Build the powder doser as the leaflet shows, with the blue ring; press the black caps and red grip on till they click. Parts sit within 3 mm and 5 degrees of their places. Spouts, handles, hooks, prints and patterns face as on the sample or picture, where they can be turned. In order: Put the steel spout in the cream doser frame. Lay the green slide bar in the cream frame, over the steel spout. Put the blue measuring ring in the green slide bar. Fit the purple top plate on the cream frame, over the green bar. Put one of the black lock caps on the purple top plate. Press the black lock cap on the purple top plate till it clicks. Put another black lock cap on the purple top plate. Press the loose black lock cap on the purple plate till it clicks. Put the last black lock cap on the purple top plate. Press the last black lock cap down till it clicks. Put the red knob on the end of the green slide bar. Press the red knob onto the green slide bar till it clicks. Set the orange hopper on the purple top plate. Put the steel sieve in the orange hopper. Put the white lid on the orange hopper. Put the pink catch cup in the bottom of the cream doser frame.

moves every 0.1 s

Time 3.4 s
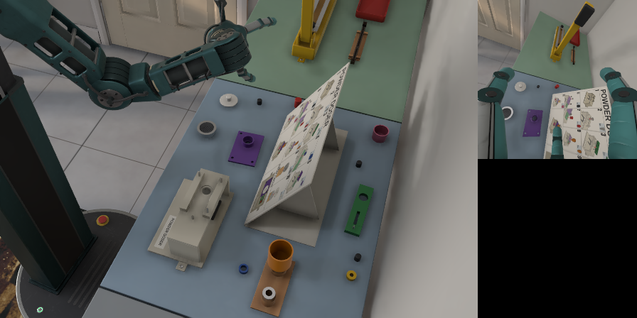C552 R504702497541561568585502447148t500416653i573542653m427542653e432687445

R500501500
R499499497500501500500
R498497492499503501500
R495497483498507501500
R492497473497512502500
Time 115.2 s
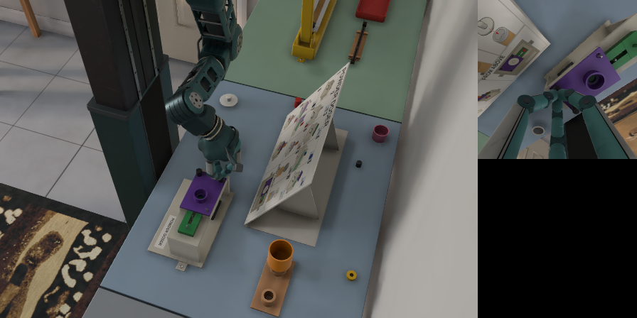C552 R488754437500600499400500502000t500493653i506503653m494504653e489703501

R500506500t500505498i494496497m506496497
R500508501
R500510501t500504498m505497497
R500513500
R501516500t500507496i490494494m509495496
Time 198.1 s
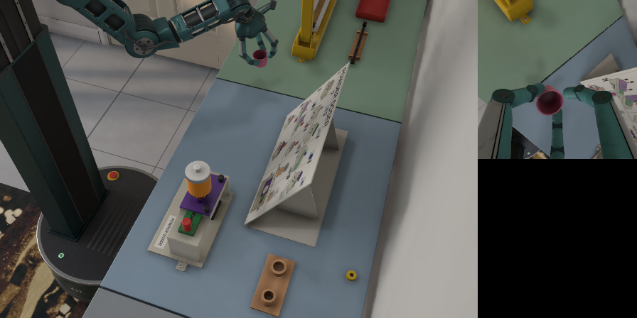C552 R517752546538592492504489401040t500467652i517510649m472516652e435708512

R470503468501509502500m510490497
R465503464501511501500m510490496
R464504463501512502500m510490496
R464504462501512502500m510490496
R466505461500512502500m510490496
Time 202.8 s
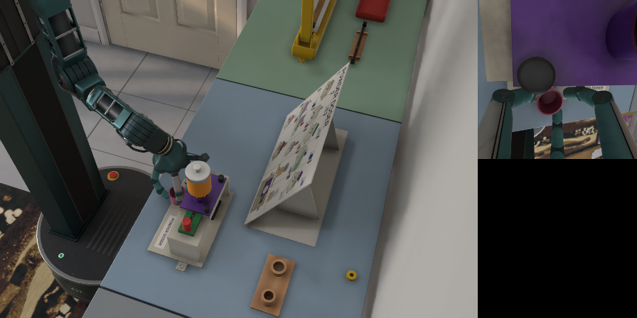C552 R459780437510594467430483431040t500467652i517510649m472516653e395722492

Rt500499500i502501500m499501500
Rt500498499i503502500m499501499
R500501499t500498499m498501499
Rt500492500i511506502m494504500
Rt500492500i514508503
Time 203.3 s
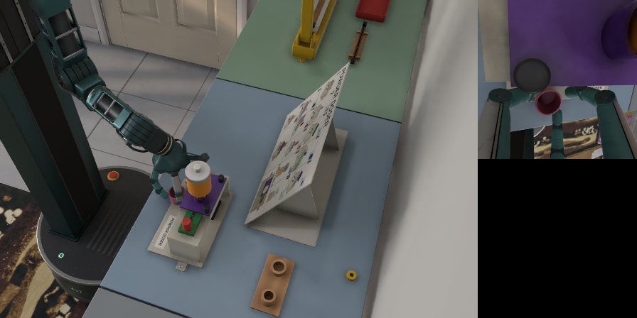C552 R459779437510594467430483431047t500464652i520512649m469518652e395722492

R500501500t500495501i514508503
Rm498501500
Ri505503501
R500498500
R500493500
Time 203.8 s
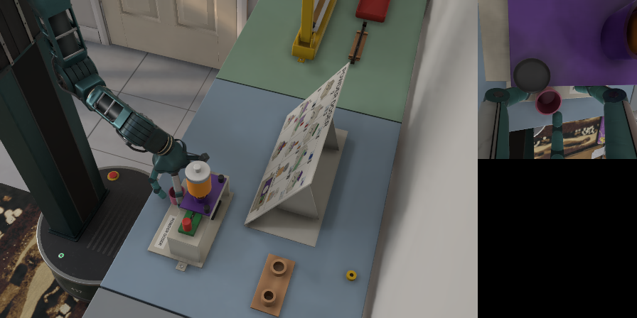C552 R459779437510594467430483431067t500458653i535520652m464521653e395722492

R499489501500499499500
R496487504499496496500
R493488507497494493500
R491492510495491490500
R490497512494490489500
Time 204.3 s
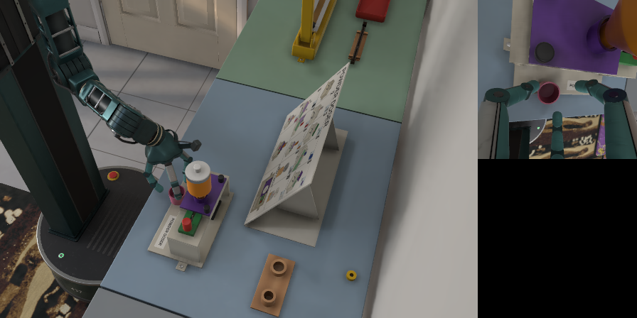C552 R456772440522591464435486425067t500458653i536521652m464521653e390722498

R489500513494489488500
R489502512493489488500t500496500i504502500m496502500
R490502511492489489500t500490500i509505500m491505500
R490501510491489490500t500485500i513508500m487507500
R491500508491488490500t500483500i515509500m485509500
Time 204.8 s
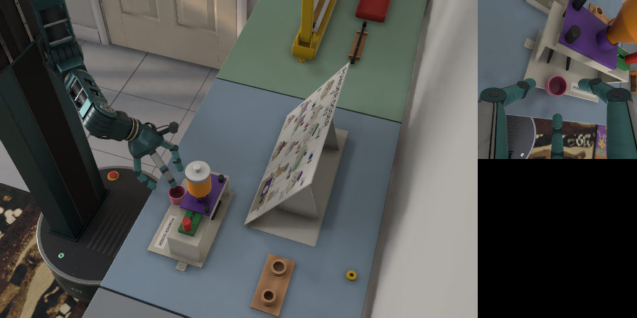C552 R452771445546580460447488416079t500451653i541524652m459524653e383720512

R492498506491488491500t500483500i516509500m484509500
R493496503491487494500t500484500i515509500m485509500
R495494500490486496500
R497492496490486498500
R499493496491486500500m498501499
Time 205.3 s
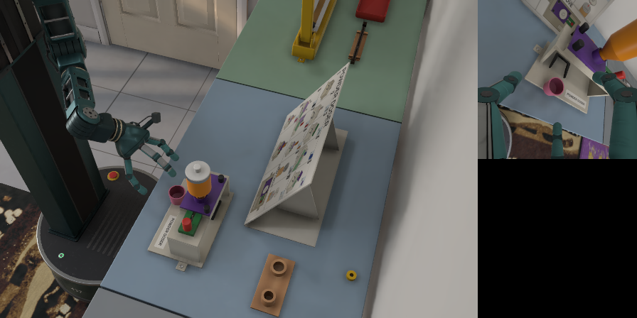C552 R449768447566565461469476408128t500428653i562536653m437536653e385720516

R502498500493485503500
R506504505494484504500
R508510509496484505500
R509513511497485505500
R510514512498487505500
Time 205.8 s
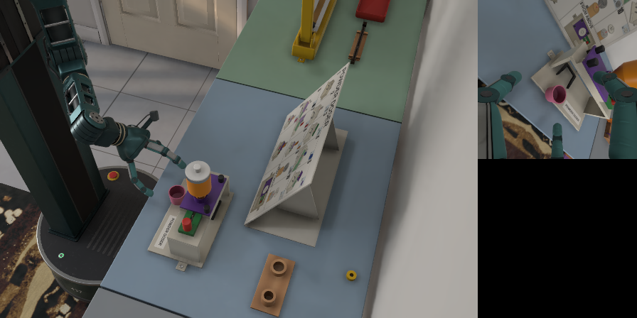C552 R452770450571566475498466406129t500427653i563536653m437537652e386721510

R509514513499488504500
R508513512499490503500
R507512510499492503500
R505510508500493502500
R504508506500494502500
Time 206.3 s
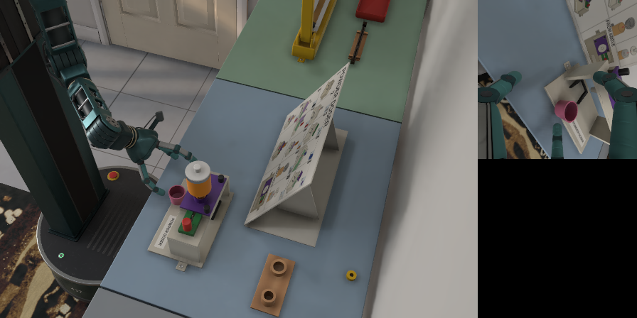C552 R456776457570570486517464408129t500427653i563536653m437537652e386722505

R503506504
R502504502500498501500
R500502501501499500500
hold
R500501500
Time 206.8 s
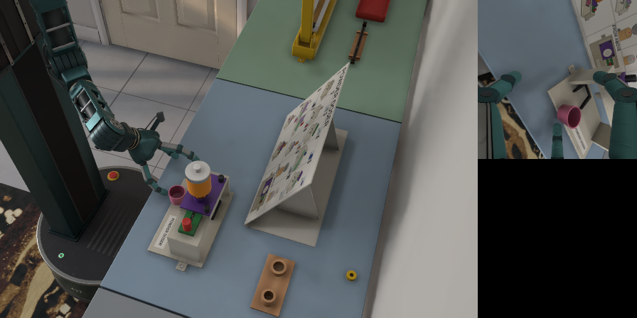C552 R457778458570571489521465409129t500427653i563536653m437537652e387722504

hold
hold
R505500498
R511500496
R517500494
R520501493
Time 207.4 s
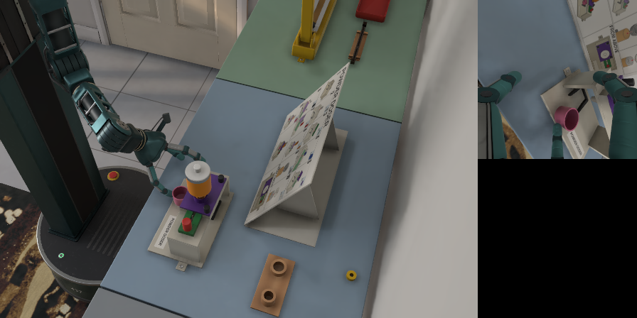C552 R461777457570571489521465409129t500427653i563536653m437537652e388722501

R522501492
R522501492
R522501492
R521501492
R518501493
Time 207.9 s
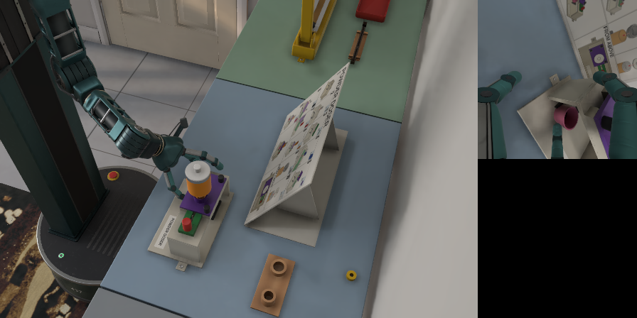C552 R473777452570571489521465409129t500427653i563536653m437537652e394722493

R515501494
R512501496
R510501497
hold
hold
